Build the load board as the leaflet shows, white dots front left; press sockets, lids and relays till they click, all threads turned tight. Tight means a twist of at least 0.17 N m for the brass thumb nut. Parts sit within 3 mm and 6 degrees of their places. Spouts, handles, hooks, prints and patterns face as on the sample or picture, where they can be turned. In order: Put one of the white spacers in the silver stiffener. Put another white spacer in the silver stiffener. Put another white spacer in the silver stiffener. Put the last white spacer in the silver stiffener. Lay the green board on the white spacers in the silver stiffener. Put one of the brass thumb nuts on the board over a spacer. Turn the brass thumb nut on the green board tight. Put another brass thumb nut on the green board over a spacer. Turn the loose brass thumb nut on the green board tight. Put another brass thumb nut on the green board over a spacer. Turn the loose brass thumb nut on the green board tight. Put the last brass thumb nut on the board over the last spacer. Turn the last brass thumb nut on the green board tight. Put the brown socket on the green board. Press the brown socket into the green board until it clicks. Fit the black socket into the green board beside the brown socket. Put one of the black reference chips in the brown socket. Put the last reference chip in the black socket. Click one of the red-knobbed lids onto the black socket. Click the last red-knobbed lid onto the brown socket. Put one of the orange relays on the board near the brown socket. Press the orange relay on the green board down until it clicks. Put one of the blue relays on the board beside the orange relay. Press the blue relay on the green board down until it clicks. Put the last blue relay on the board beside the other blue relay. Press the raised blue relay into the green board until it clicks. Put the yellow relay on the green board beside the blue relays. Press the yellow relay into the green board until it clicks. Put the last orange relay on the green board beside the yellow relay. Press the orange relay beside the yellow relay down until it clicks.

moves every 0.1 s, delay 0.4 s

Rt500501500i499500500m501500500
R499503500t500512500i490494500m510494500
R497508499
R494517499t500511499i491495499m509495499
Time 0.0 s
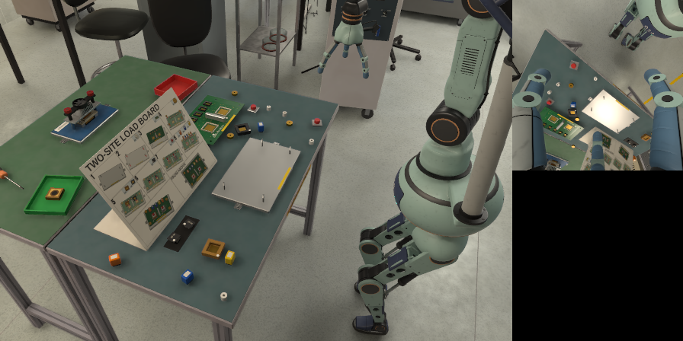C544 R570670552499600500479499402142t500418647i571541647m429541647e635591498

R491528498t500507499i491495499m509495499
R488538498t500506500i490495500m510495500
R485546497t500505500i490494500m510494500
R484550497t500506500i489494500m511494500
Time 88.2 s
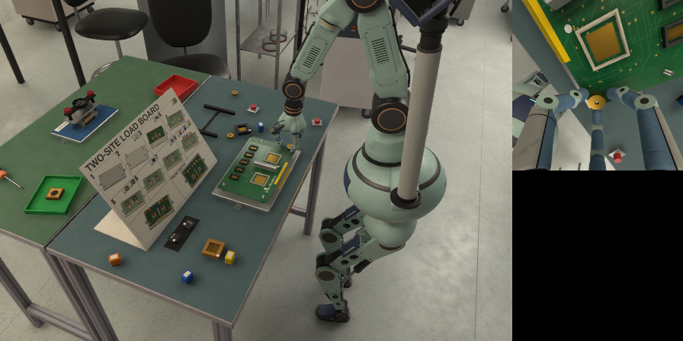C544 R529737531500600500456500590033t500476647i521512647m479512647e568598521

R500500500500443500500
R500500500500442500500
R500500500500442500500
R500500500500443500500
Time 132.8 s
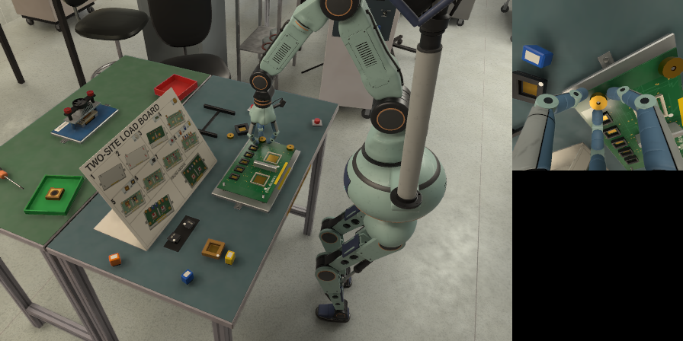C544 R504737541500600499535499406033t500475647i522512647m479512647e554605526

Rt500506497i492495496m508496497
Rt500515492i482489488m518490489
R500501500500506500500t500523486i473484479m528485480
R500500500500527500500t500524486i472484478m529485479
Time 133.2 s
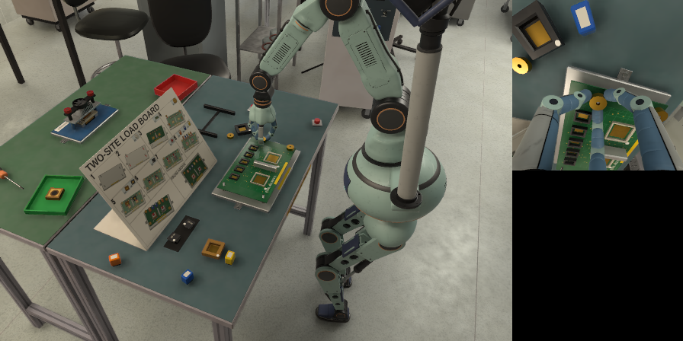C544 R504737542500600500582500443023t500482648i516510648m482510647e554605526

R500499499500547500500t500523487i472485480m528485480
R500499499500556500500t500521488i471488480m526482480
R500499500500558500500m524480481
R500499500501558500500i469491480
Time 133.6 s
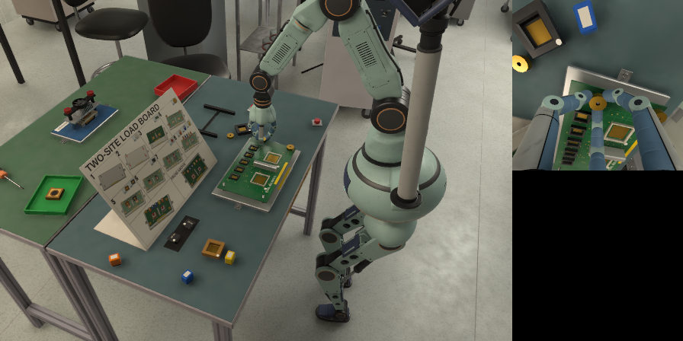C544 R504737542500600500577499436019t500483646i515507646m484510646e554606526

R499499500501557500500
R499499500500557500500
R499499500500558500500i469492480m523479481
R499499500500557500500
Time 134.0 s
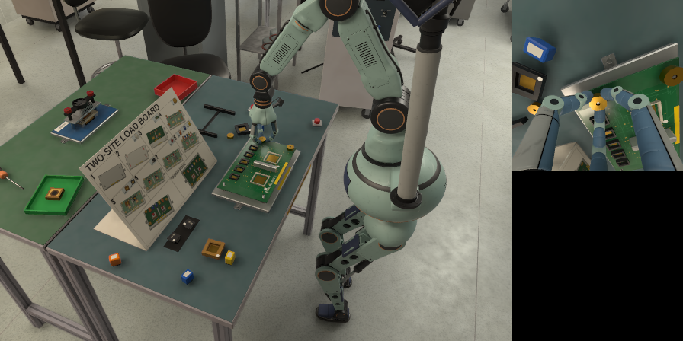C544 R504737541500600499503499400018t500484646i517504646m486512646e554606526

R499499500500558501500
R498499501500558501500
R498499501500557500500i469492480m524479481
R498499502500557500500
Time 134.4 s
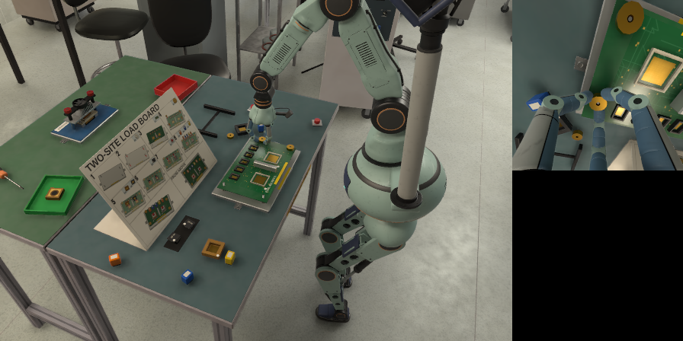C544 R505737541500600500425500433018t500484646i516505646m485511646e554606526

R499499502500559500500
R499499502500558500500
R499499502500558500500
R500499502500557500500
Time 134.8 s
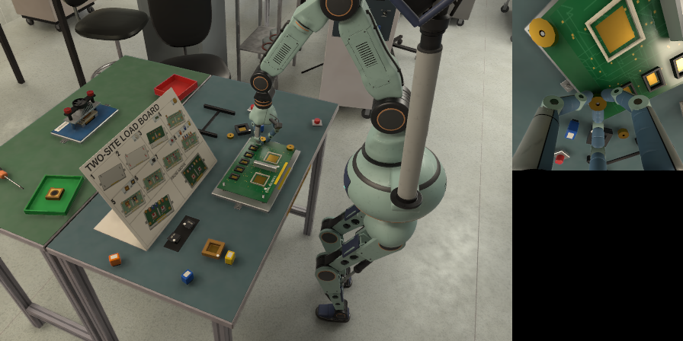C544 R504738541500600500401500515018t500484646i515506646m484510646e554606526

R501499502500558500500i470492481
R501499502501558500500
R501499502501558500500
R502499501500557500500
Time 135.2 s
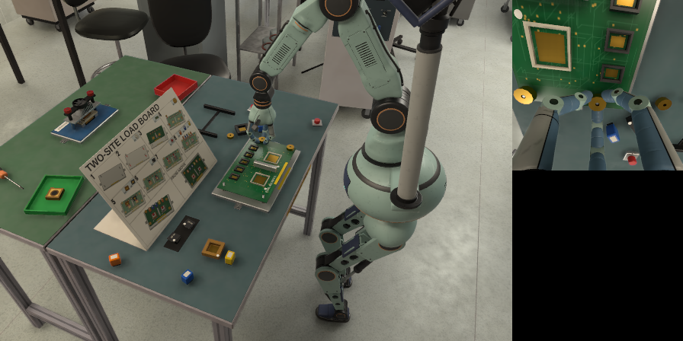C544 R504738541500600499449501586018t500483646i514507646m483508646e554606526

R503499501500557500500i473490482m528483480
R503499500500557500500
R502499500500558500500t500515492i481492488m521488487
R502499499500558500500t500504498i494498497m507496497
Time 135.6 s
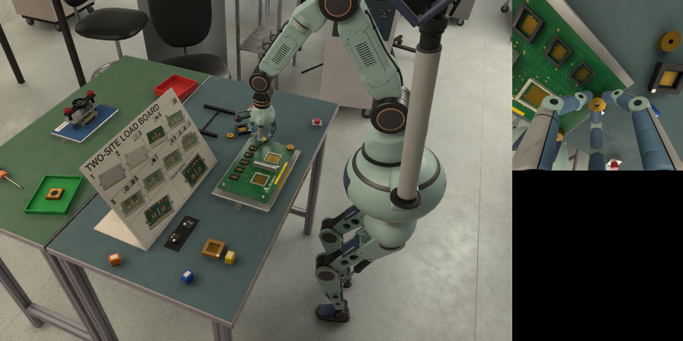C544 R503738541500600500533500594019t500483646i512509646m481507646e554606526

R502499499500547500500t500498500i501501500m499500500
R501499499500504500500t500496500i502502500m497500500
R501500499500463499500t500495500i504504500m495501500
R500500499500445499500t500495500i506504500m496503500
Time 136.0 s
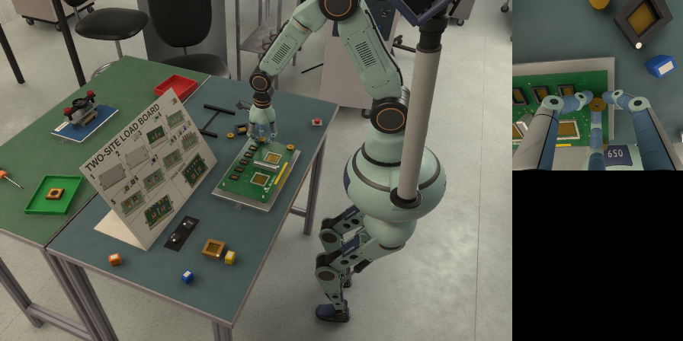C544 R504738542499600500597501524020t500483646i513509646m481509646e554606526

R500500500500442500500i506503500m499503500
R500500500500443500500i504501500m501502500
R500500500500442500500
R500500500500442500500m501501500
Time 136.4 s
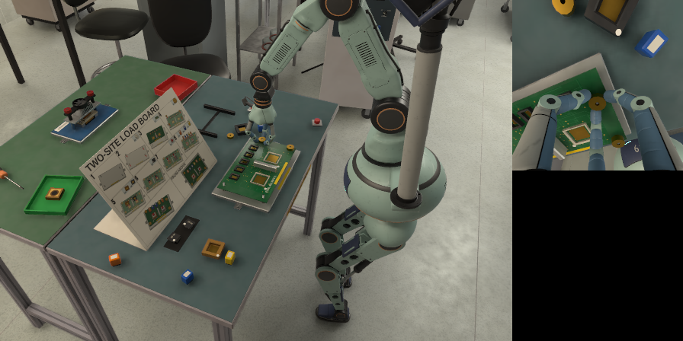C544 R504737541500600500584500554030t500478646i518512646m477510647e554606526

R501500500499443500500
R500500500499442500500
R500500500500442500500
R500500500500443500500
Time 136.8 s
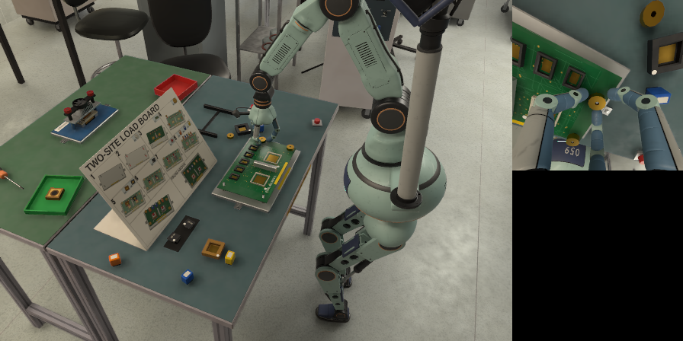C544 R504737541500600500523500597034t500476646i521513646m478512647e554606526

R500500500500443500500
R500500500500442500500
R500500500500442500500
R500500500500442500500
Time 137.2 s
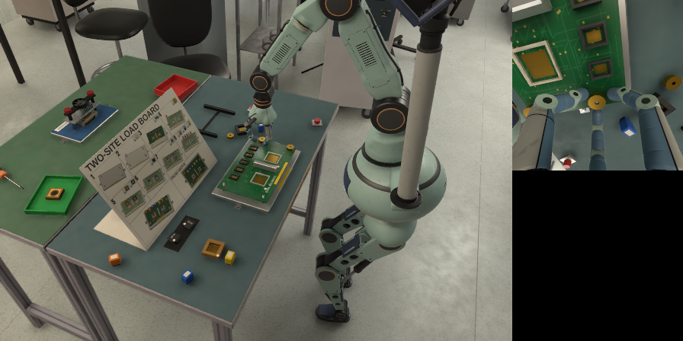C544 R504737541500600500440500580034t500476646i521513646m478512647e554605526

R500500500500442500500
R500500500500443500500
R500500500500442500500
R500500500500442500500
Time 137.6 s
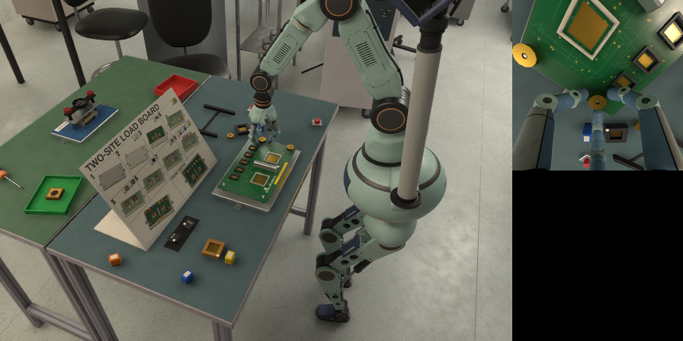C544 R504737541500600500400500505034t500476646i521513646m478512647e554605526

R500500500500442500500
R500500500500443500500
R500500500500443500500
R500500500500443500500
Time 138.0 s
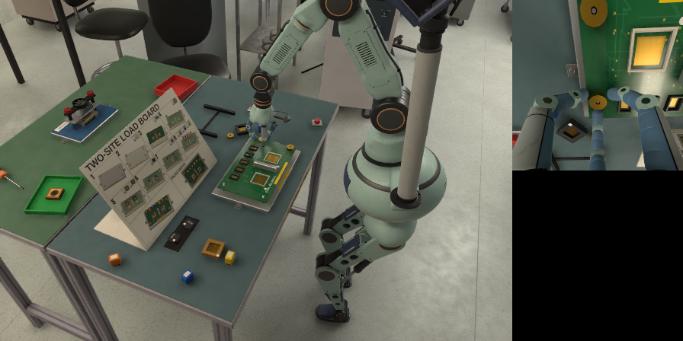C544 R504737541500600500433499426034t500476646i521513646m478512647e554605526

R500500500500443500500t500504500i497498500m504498500
R500500500500443500500
R500500500500448500500i497498500m504498500
R500500500500469500500t500504500i497498500m504497500
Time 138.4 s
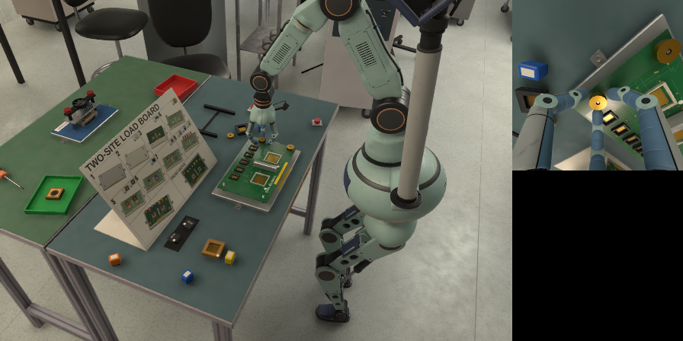C544 R504737541500600499514499401034t500476646i521513646m478512647e554606526

Ri497498500m504497500
Rt500504501i496498501m501500500
R500500500500500500500t500498500i496498500
Rt500505498i494497497m508496496
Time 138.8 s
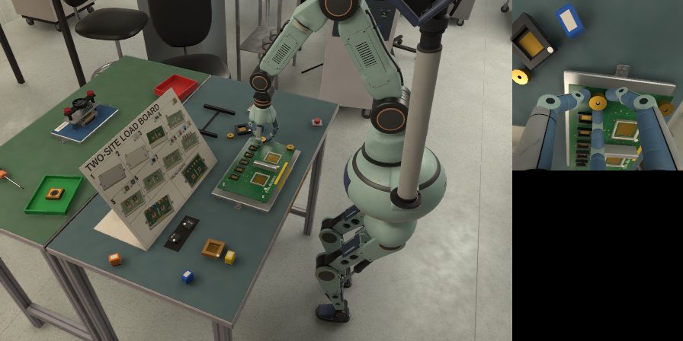C544 R504737541500600499580500440026t500479646i519511646m482511647e554606526

R500501500500506500500t500512493i486492491m518490490
R500500500500527500500t500514494i485491491m519489490
R500500500500548500500t500515493i482490490m520488489
R500500500500557500500t500517492i479489488m522486487
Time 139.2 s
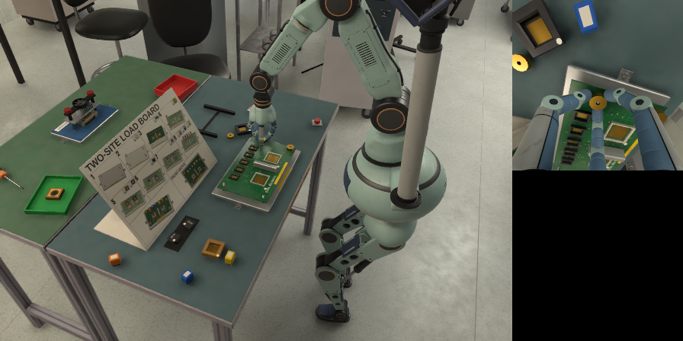C544 R504737541500600499582500443023t500480647i516510647m483510647e554606526

R500499500500559500500t500519490i476488485m524484484
R500500500501559500500t500521489i473487483m526483482
R500500500501558500500t500522488i472487481m527482480
R500499500500558500500
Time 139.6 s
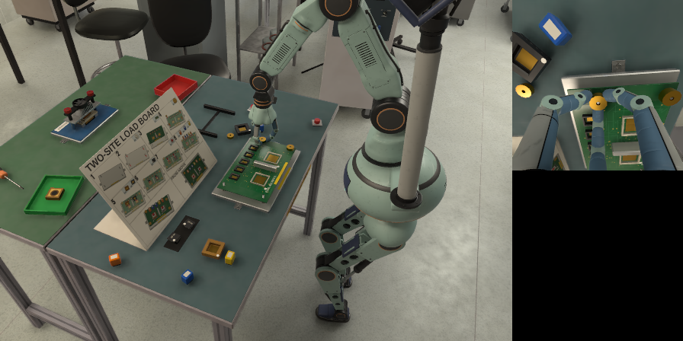C544 R504738541500600499535499406020t500482646i516508646m485510646e554606526

R499499500500559500500
R499500500500559500500
R499499500500559500500
R499499500500558500500i471489481m526481481
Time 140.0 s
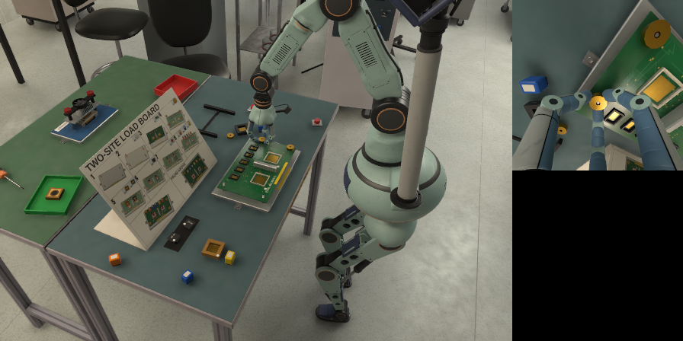C544 R504738541500600500449500414019t500483646i516507646m485509646e554606526

R499500500500558500500
R499499501500559501500
R499499501500559501500
R499500501500559500500
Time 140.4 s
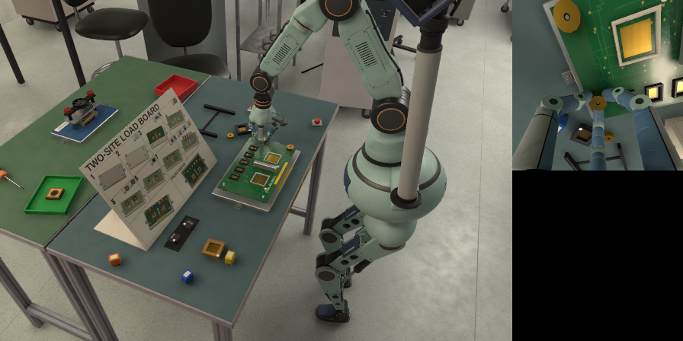C544 R504738541500600500401500486019t500483646i516506646m486510646e554606526

R499499501500559500500i471491482m525480481
R499499501500558500500
R500500501500559500500
R500500501500558500500
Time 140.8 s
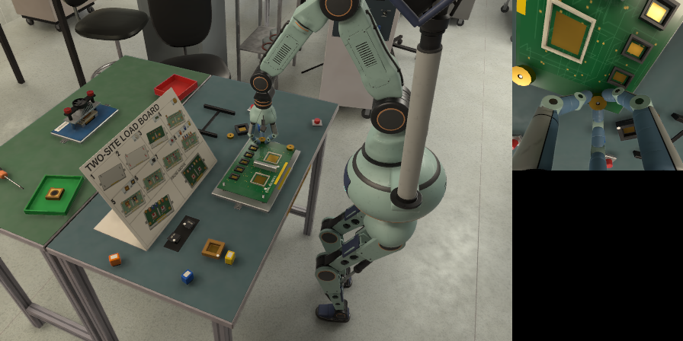C544 R504738541500600500427500569019t500483646i516507645m485509646e554606526

R500499501500558500500
R500499501501559501500i475485482m529487481
R501499501501559500500i478481483m531493482
R501499501500559500500i480479483m532496482
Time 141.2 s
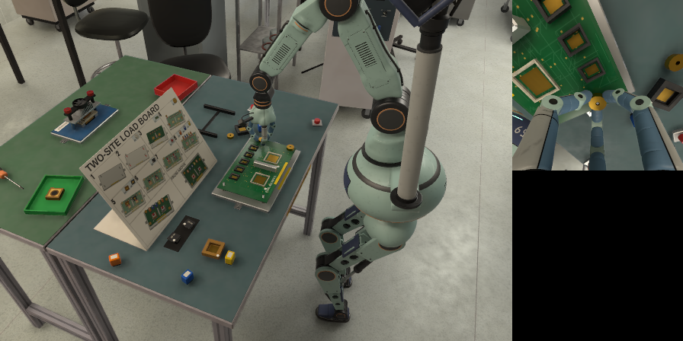C544 R504738541500600499507501600019t500483646i513511645m483504646e553606526

R501499501500559500500i480478483m533497482
R501499500500558500500
R501499500500553500500i480478482m533498482
R501499501500532500500
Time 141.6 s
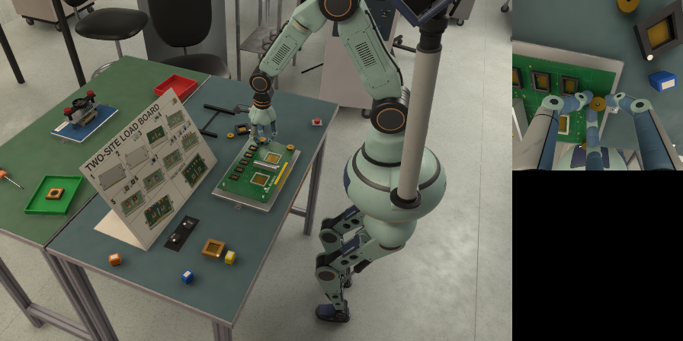C544 R504738541500600500582500557019t500484645i511513645m482500645e553606526

Ri477478480m532497481
hold
R501500501500500500500
Rm532496481
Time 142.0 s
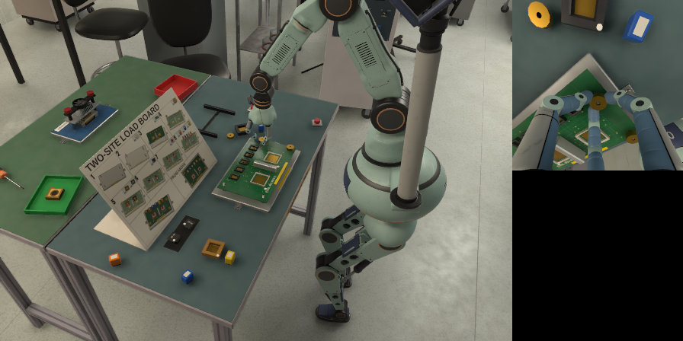C544 R504738541500600499599500489018t500484645i515511646m484503646e554606526

hold
R500500501500500500500i475479480m531497482
hold
hold
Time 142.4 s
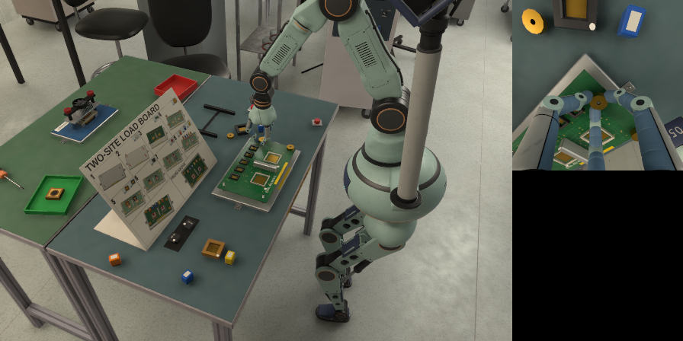C544 R504738541500600499599500488018t500484645i516510646m485505646e554606526

hold
Rt500516491i477484485m524493486
R501500502t500506497i490494495m510498496
Rt500499500i500501500m499500500
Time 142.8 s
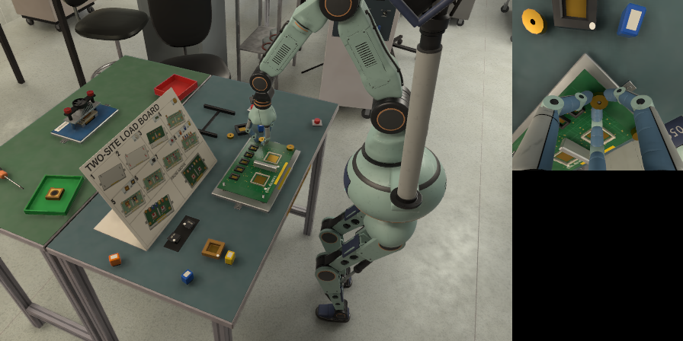C544 R504738541500600499599500487018t500484645i518509646m486507646e554606526

Rt500497500i502501500m497502500
Rt500496500i504502500m496503500
Rt500494500i505503500m495505500
Rt500494500i502502500m495505500
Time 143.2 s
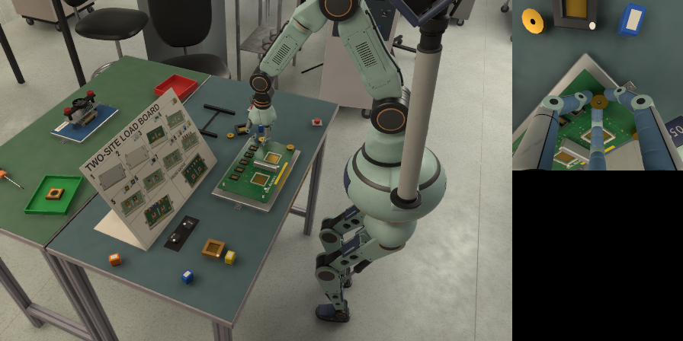C544 R504738541500600499599500487020t500483646i518509647m485507646e554606526

Rt500497501m497503500
R500500500500497500500
R500500500500477500500
R500499501500454500500
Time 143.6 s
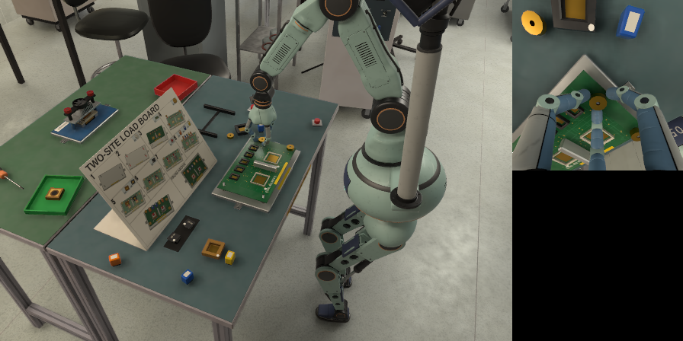C544 R504738541500600499599500487032t500476646i523512647m480511646e554606526

R500499501500443500500
R500500501500441500500
R500500500500442500500
R500500500500441500500
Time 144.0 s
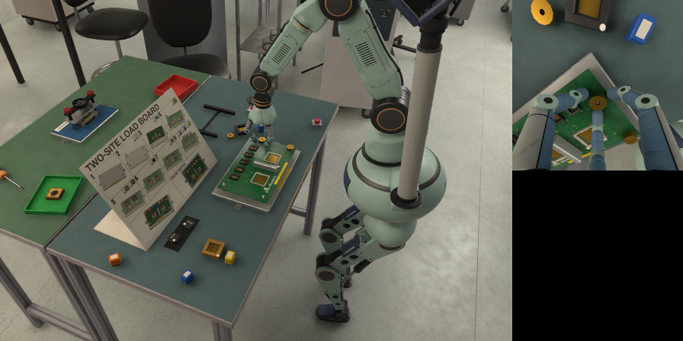C544 R504738541500600499597500522034t500476647i522512646m478512646e554606526

R501500500500441500500
R501500501500441500500
R500499501500441500500
R500499500500442500500
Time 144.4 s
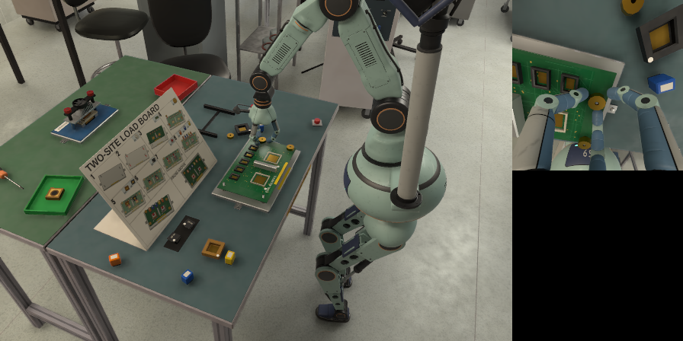C544 R504737541500600500544500590034t500476647i522512646m478512646e554606526

R500500500500442500500
R500500500500441500500t500505500i496498500m504498500
R500500500500441500500
R500500500500444500500t500505500i496498500
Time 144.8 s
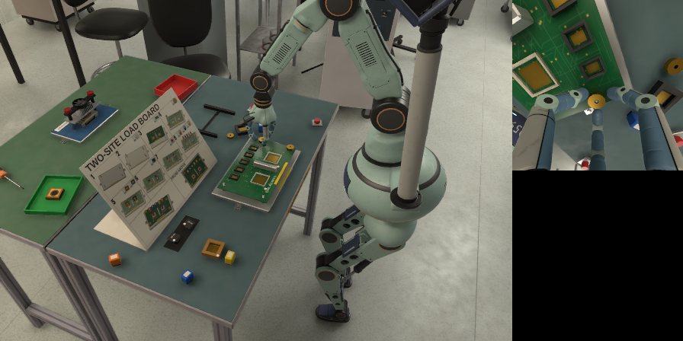C544 R504737542500600500458500591034t500476647i522512646m478512646e554605526

R500500500500464500500t500505500i495498500m504498500
R499500501500486500500t500501500i500501500m504498500
Rm504498500
R500500500m504498500
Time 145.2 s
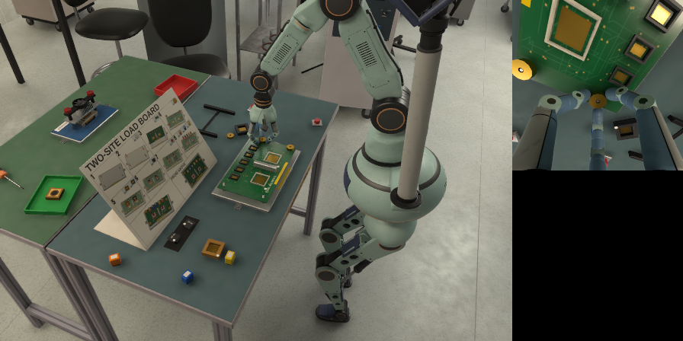C544 R504737542500600500403500525027t500480647i519511647m481511646e554605526

R500500500t500500499m504497500
Rt500505498i496497498m503498498
R500500500500503500500t500511496i489493495m510494494
R500500500500523500500t500515494i484491492m514492491
R500500500500546500500t500515493i482490491m517490490
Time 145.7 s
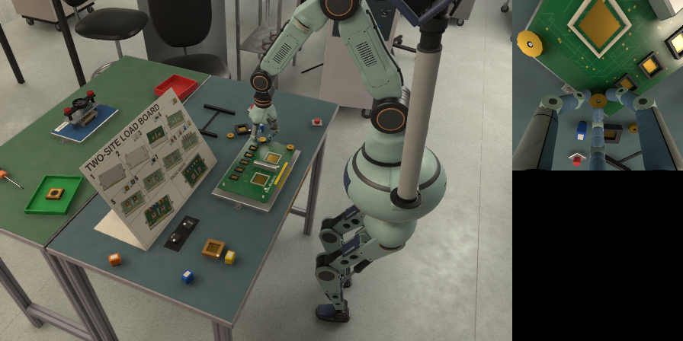C544 R504737542499600500401500513024t500480647i519511647m485509647e554605526

R500499500500556500500t500517492i480488489m519489488
R499499500500558500500t500519490i478487486m521488486
R499499500500558500500t500521488i475486484m524487483
R498499500500558500500t500524487i473485482m526486481
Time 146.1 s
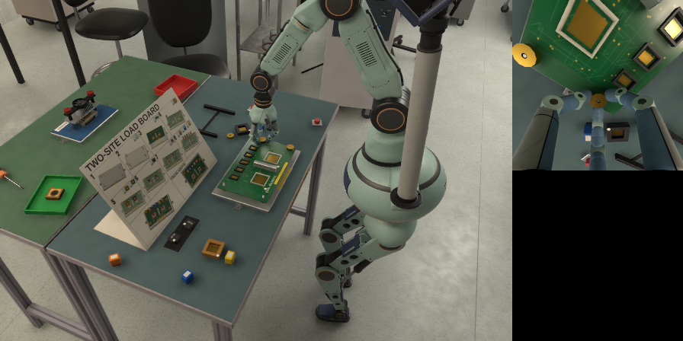C544 R504737542500600500412500547020t500482647i517510646m487507646e554605526

R498499500500559501500
R498499501501559501500t500523487i474484482
R498499502500559500500
R498499502500559500500
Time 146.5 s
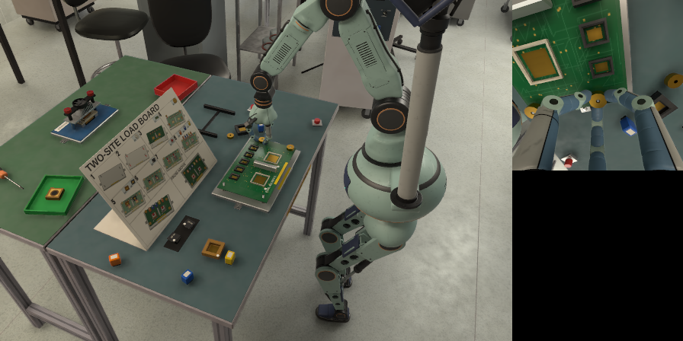C544 R505737541501600499480501598019t500482646i516510646m487507646e554606526

R498499502501559500500
R497499503501558501500
R498499504501545501500i472487482
R499499503500529500500i471490483m524481481
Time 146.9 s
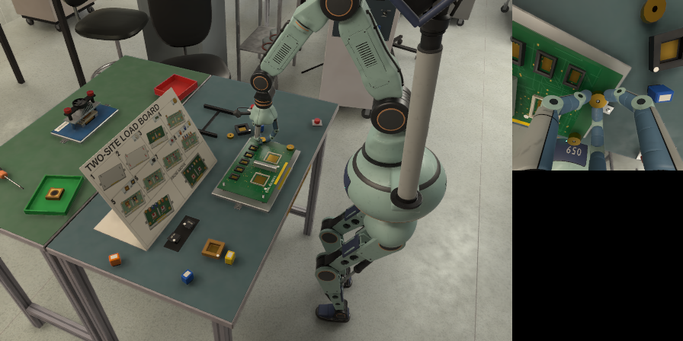C544 R505738541500600499563500577019t500482646i517508646m487507645e554605526

R500499502500521500500i473494484m524478480
R500499502500520500500i472496484m522476480
R500499502500520500500i471497484m521474480
R500499502501519500500i470498484m520472480
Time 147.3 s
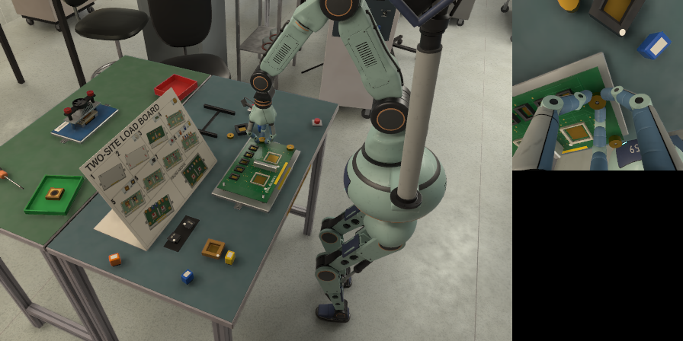C544 R504738541500600499598500521019t500483646i517503645m489513646e554606526

R501499501501513500500i470499484m519470480
R500499500i474498485m519468479
Rt500523487i477497487m519468479
hold
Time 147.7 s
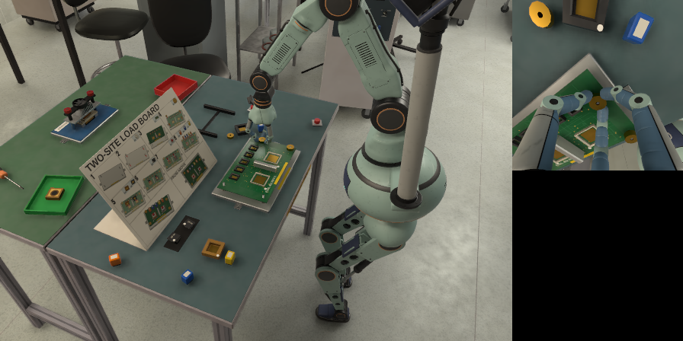C544 R504738542500600500600500492018t500483646i515504644m490516646e554606526

Ri478498488m518466478
hold
Ri479499489m518465478
hold
Ri479500489m518464477
R500500500
Ri480500490
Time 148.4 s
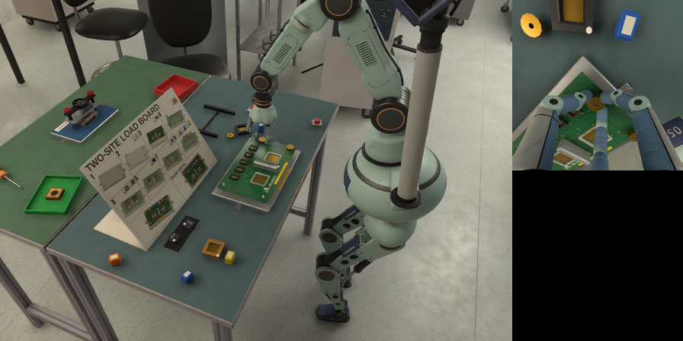C544 R505737542500600500599500487017t500483646i512507644m489515646e554605526

R499500499
Ri483498491
Rt500522488i484496492m520467477
Rt500511495i492499497m513485491
R498499498t500499500i500501500m500500501
Rt500498500i502501500m498501500
Rt500496500i502502500m495501500
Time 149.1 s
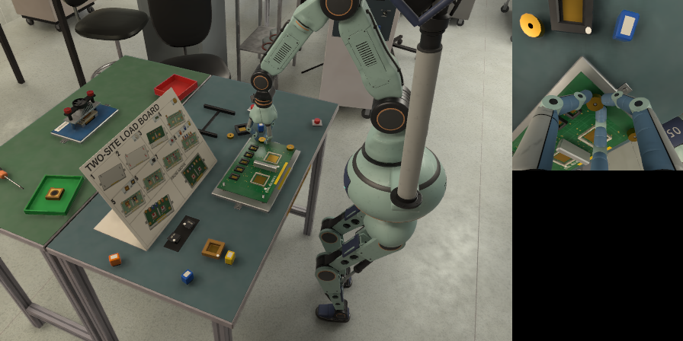C544 R505737542500600500599500488017t500482646i510509644m488514646e554605526

Rt500491500i508505500m489502499
Ri511505501m488502500
Ri511504501m489499500
Ri506501501m495497500
Ri502500501m499497500
